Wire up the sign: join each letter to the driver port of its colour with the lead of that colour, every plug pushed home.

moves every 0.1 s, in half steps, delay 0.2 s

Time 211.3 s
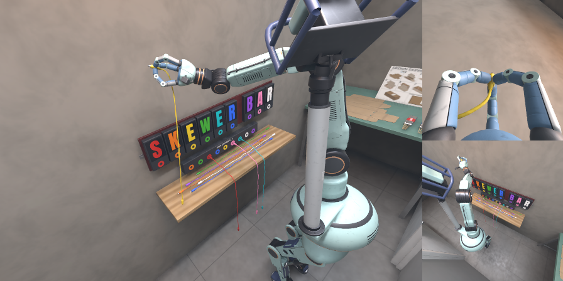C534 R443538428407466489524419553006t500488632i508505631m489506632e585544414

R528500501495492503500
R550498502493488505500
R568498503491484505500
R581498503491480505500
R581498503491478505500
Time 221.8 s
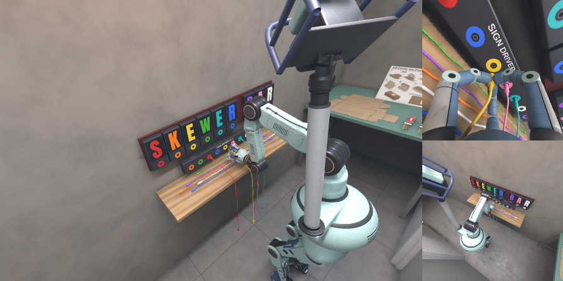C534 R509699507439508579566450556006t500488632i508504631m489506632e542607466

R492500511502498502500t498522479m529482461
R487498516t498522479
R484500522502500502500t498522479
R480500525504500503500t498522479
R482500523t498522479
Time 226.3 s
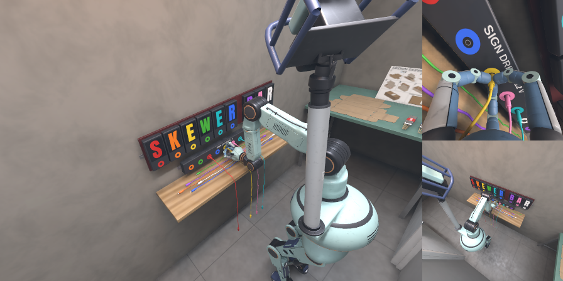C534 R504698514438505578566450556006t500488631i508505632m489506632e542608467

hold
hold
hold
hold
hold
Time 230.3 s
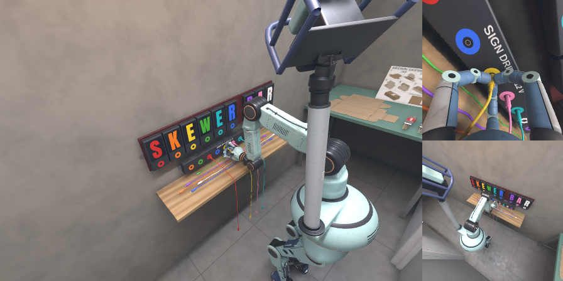C534 R504698514438505578566450556006t500488631i508505632m489506632e542608467

hold
hold
hold
hold
hold
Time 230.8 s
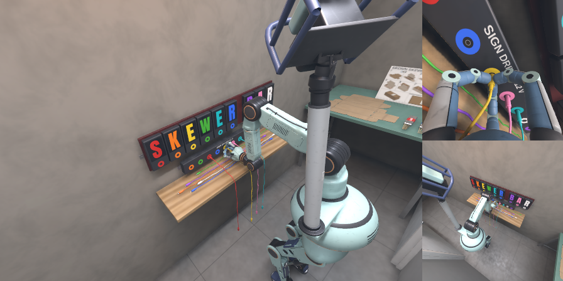C534 R504698514438505578566450556006t500488631i508505632m489506632e542608467

hold
hold
hold
hold
hold
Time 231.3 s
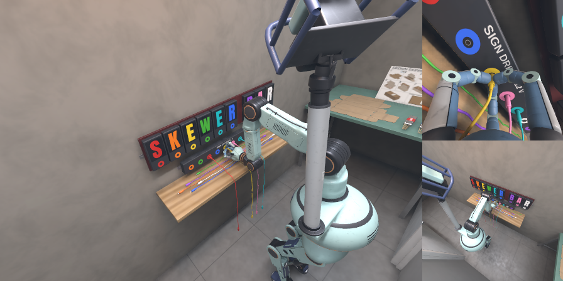C534 R504698514438505578566450556006t500488631i508505631m489506632e542608467

hold
hold
hold
hold
hold
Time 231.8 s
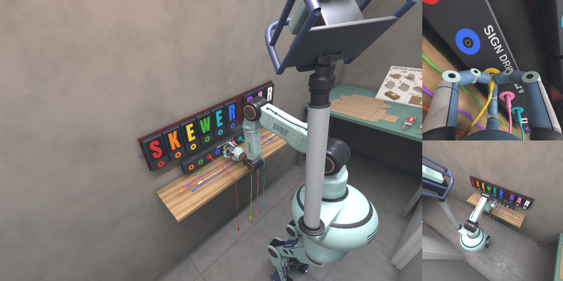C534 R504698514438505578566450556006t500488631i508505631m489506632e542608467

hold
hold
hold
hold
hold
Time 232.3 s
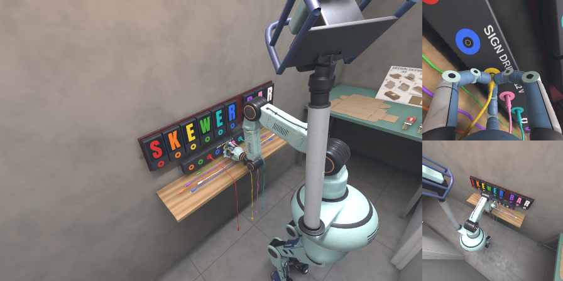C534 R504698514438505578566450556006t500488631i508505631m489506632e542608467

hold
hold
hold
hold
hold
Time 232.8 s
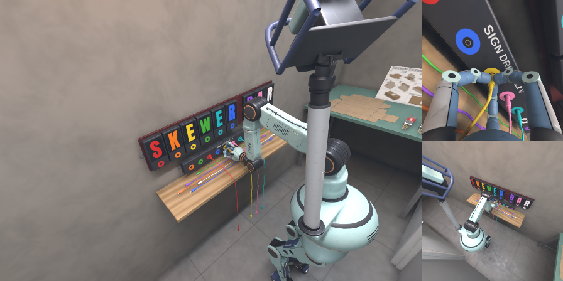C534 R504698514438505578566450556006t500488631i508505631m489506632e542608467

hold
hold
hold
hold
hold
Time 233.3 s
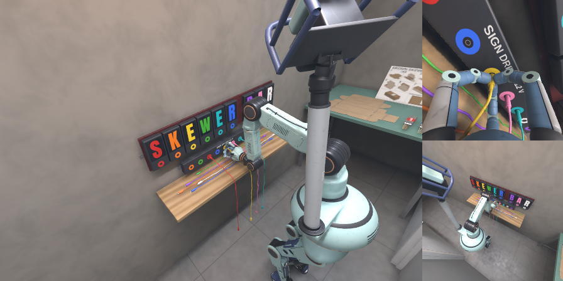C534 R504698514438505578566450556006t500488631i508505631m489506632e542608467

hold
hold
hold
hold
hold
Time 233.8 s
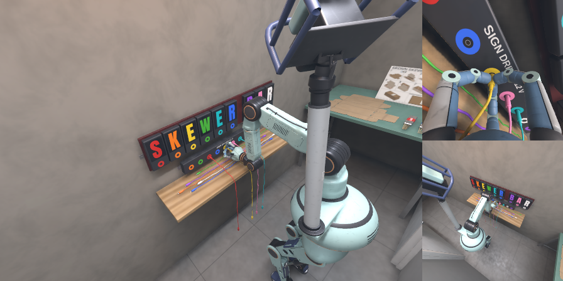C534 R504698514438505578566450556006t500488631i508505631m489506632e542608467

hold
hold
Rt500522479i472484466m529483465
hold
hold
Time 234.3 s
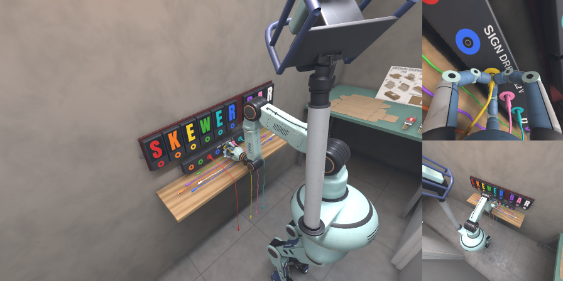C534 R504698514438505578566450556006t500488631i508505631m489506632e542608467

hold
hold
hold
hold
hold
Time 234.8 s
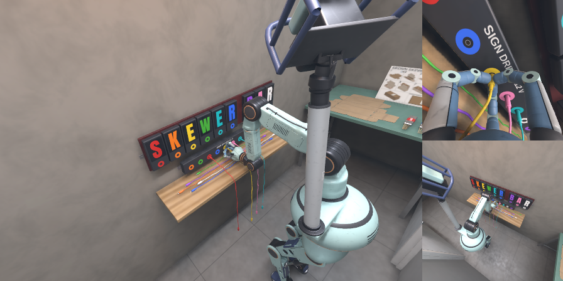C534 R504698514438505578566450556006t500488631i508505631m489506632e542608467

hold
hold
hold
hold
hold
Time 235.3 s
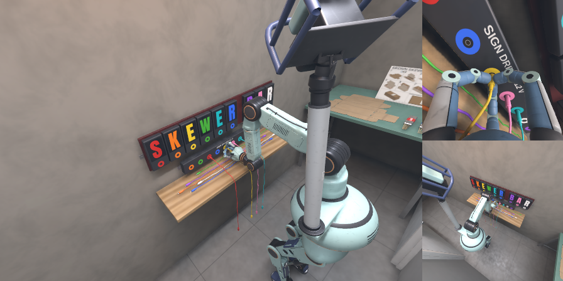C534 R504698514438505578566450556006t500488631i508505631m489506632e542608467

hold
hold
hold
hold
hold
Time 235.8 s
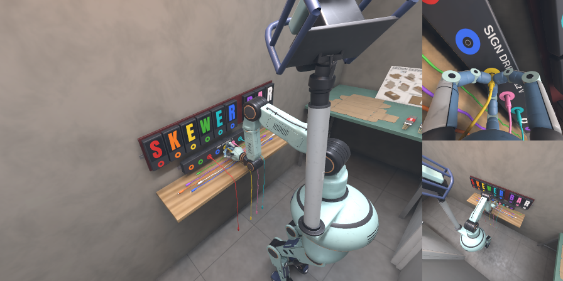C534 R504698514438505578566450556006t500488631i508505631m489506632e542608467

hold
hold
hold
hold
hold
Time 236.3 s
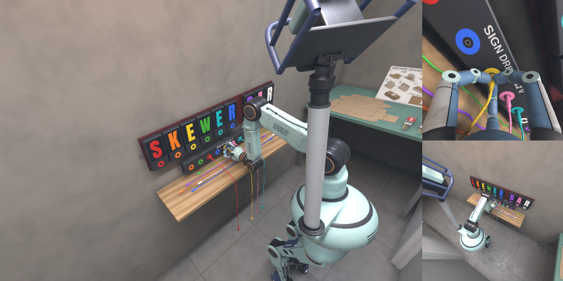C534 R504698514438505578566450556006t500488631i508505631m489506632e542608467

hold
hold
hold
hold
hold
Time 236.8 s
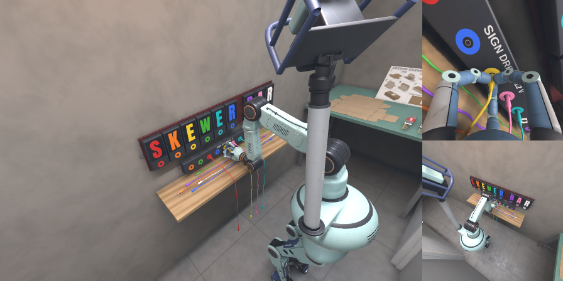C534 R504698514438505578566450556006t500488631i508505631m489506632e542608467

hold
hold
hold
hold
hold
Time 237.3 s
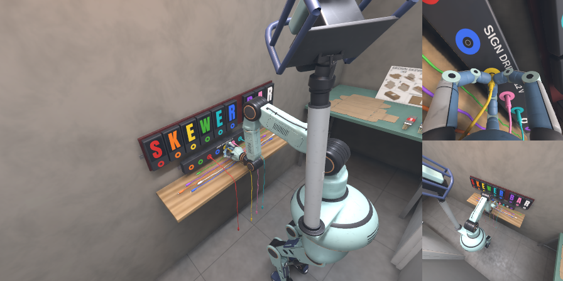C534 R504698514438505578566450556006t500488631i508505631m489506632e542608467

hold
hold
hold
hold
hold
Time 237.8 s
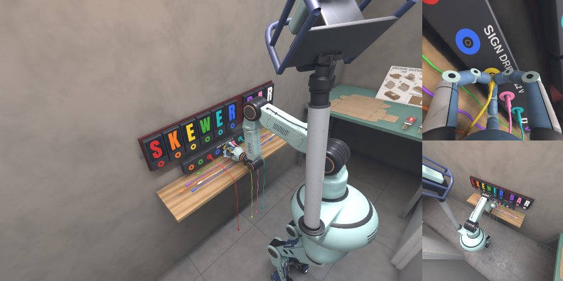C534 R504698514438505578566450556006t500488631i508505631m489506632e542608467

hold
hold
hold
hold
hold
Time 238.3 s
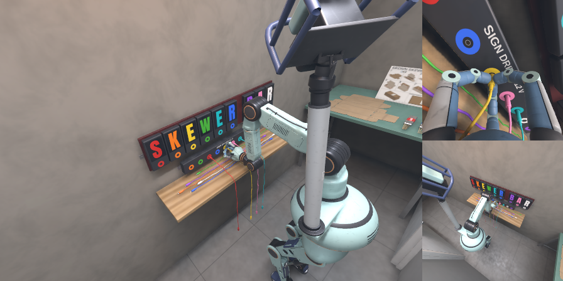C534 R504698514438505578566450556006t500488631i508505631m489506632e542608467

hold
hold
hold
hold
hold
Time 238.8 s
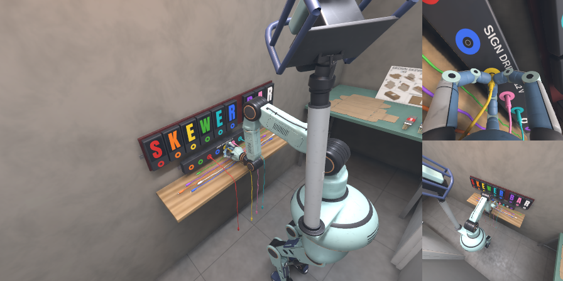C534 R504698514438505578566450556006t500488631i508505631m489506632e542608467

hold
hold
hold
hold
hold
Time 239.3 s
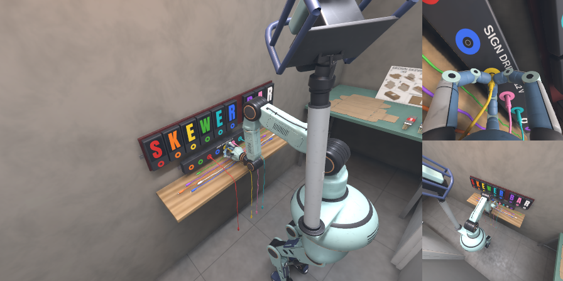C534 R504698514438505578566450556006t500488631i508505631m489506632e542608467

hold
hold
Ri472484467
hold
hold
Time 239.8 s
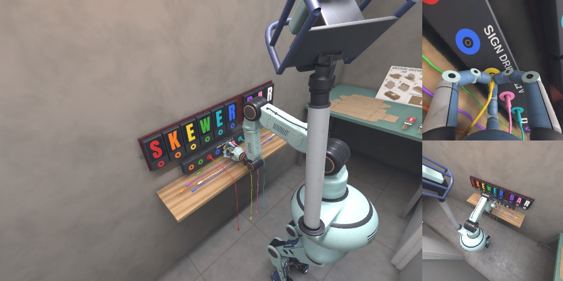C534 R504698514438505578566450556006t500488631i508505631m489506632e542608467

hold
hold
hold
hold
hold
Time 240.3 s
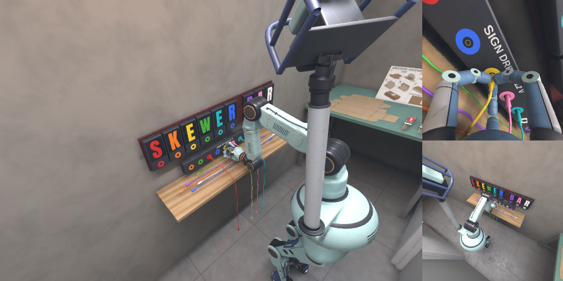C534 R504698514438505578566450556006t500488631i508505631m489506632e542608467

hold
hold
hold
hold
hold
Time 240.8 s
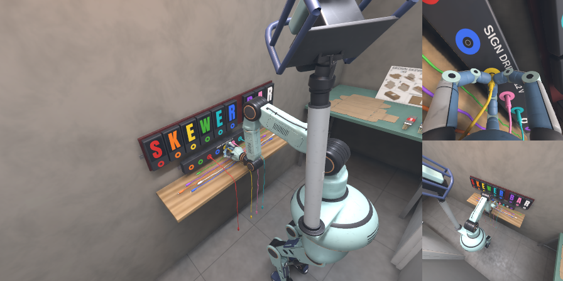C534 R504698514438505578566450556006t500488631i508505632m489506632e542608467

hold
hold
hold
hold
hold
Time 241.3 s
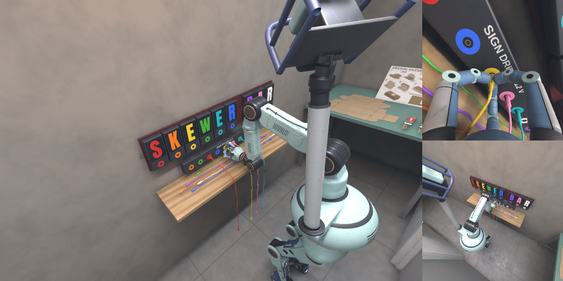C534 R504698514438505578566450556006t500488631i508505632m489506632e542608467

hold
hold
hold
hold
hold
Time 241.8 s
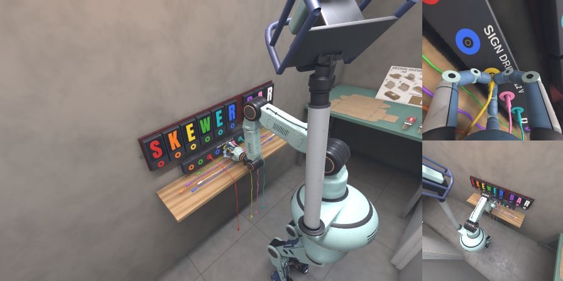C534 R504698514438505578566450556006t500488631i508505632m489506632e542608467

hold
hold
hold
hold
hold
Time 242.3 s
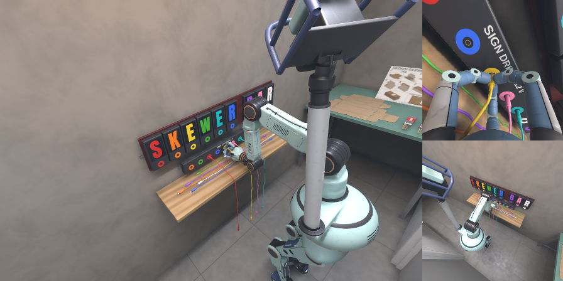C534 R504698514438505578566450556006t500488631i508505632m489506632e542608467

hold
hold
hold
hold
hold
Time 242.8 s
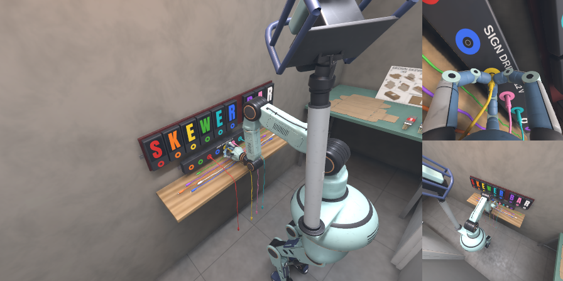C534 R504698514438505578566450556006t500488631i508505632m489506632e542608467

hold
hold
hold
hold
hold
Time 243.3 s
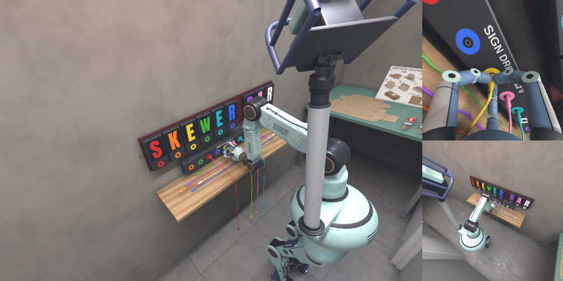C534 R504698514438505578566450556006t500488631i508505632m489506632e542608467

hold
hold
hold
hold
hold
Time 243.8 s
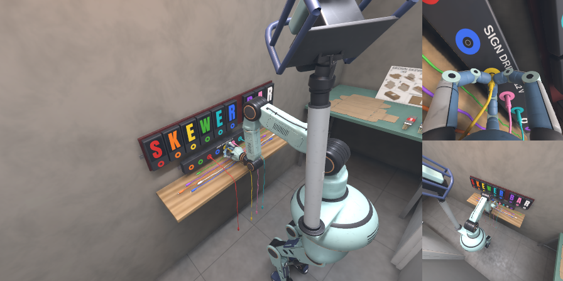C534 R504698514438505578566450556006t500488631i508505632m489506632e542608467

Rt500516487i479489481m522487479
Rt500504497i494497496m506496496
Rt500498500i501500500m499500500
Rt500496500i503502500m497502500
Rt500493500i508504500m495503500
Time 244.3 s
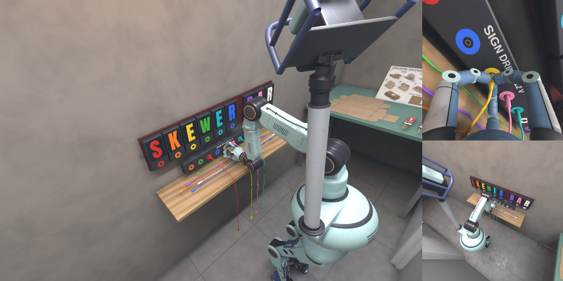C534 R504698514438505578566450556007t500488631i508505632m489506632e542608467

Rt500493501i509505501m494503500
Rt500497501i506503501m496502500
Rm499501500
R502500498
R510500489
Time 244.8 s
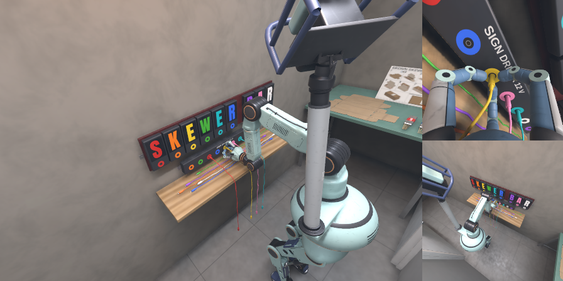C534 R504698514438505578566450556023t500480632i517509632m483510632e542607467

R518498479
R528488464
R536474457
R531454459496500497500
R520444465493498495500
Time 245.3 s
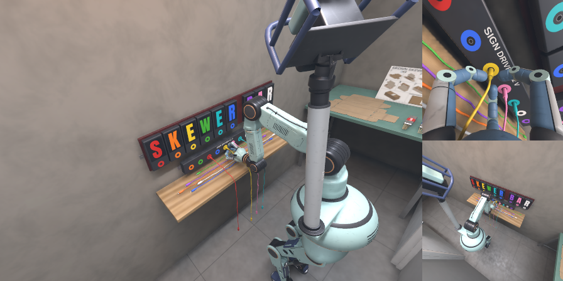C534 R509696508438506578566450556023t500481632i517509632m483510632e542607466

R503452470487496492500
R488472478480496487500
R477488482475494482500
R472498483473494481500
R470502485473494481500
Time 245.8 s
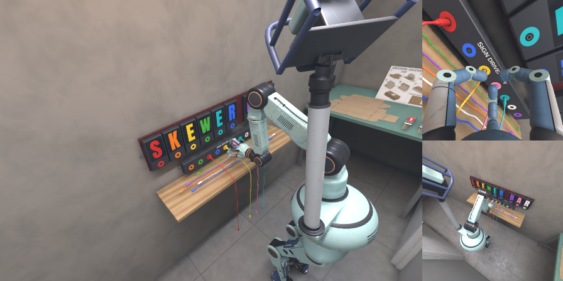C534 R510686500437521575560452564022t500481632i517509632m483510632e546588459

R470502485473494481500
R470502483475492482500
R470502483475492482500
R466502482473492481500
R464504474471492481500
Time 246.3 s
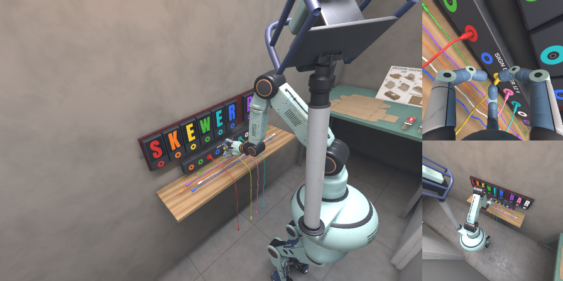C534 R502687495439548562548460578022t500481632i517509632m483510632e553572448

R458508462470492483500
R451512455468492485500
R442512448466490482500
R441514443467490480500
R445516442471492479500
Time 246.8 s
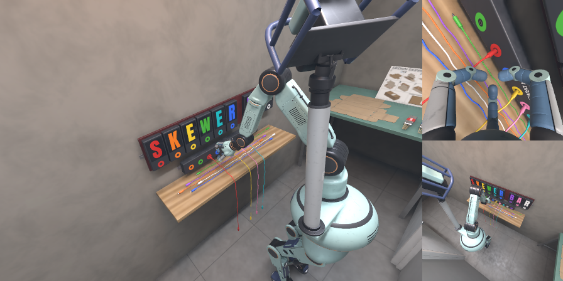C534 R490690485444572541537477590022t500481632i517509632m483510632e556565441

R441516441471494477500
R441514441474494475500
R439514439478494472500
R440514437483494471500
R440516437485496471500
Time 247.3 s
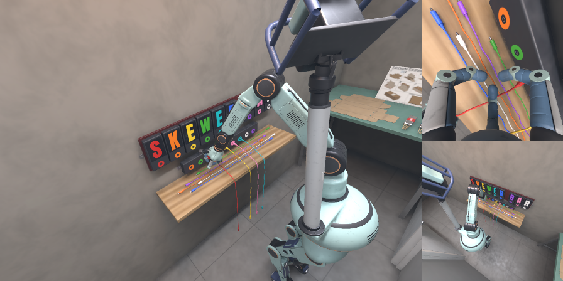C534 R476694470458589519528493596022t500481632i517509632m483510632e549568436

R440516433485498471500
R443516428487498469500
R446518422491500470500
R452516425492502474500
R465512443495502483500
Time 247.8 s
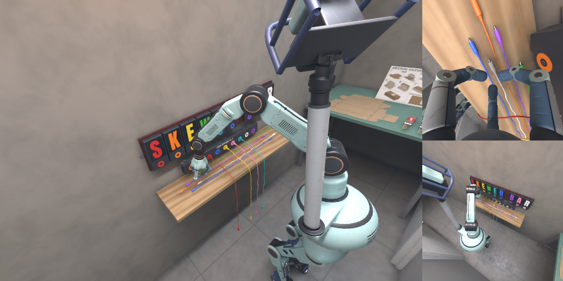C534 R460698452485599504524500597022t500481632i517509632m483510632e534580431

R480508464498502489500
R492502485
hold
R500500500
hold
